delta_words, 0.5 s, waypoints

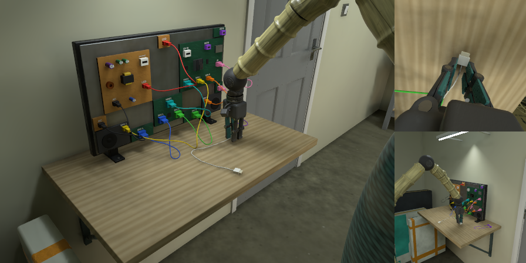R 153 554 1078, 5 100 5, 59 1 -81, 22. Camera 589, 1 45 89, 100 -1 0

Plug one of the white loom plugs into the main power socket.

R right 19 up 110 near 54 tipnear 1 ccw 23 close 22
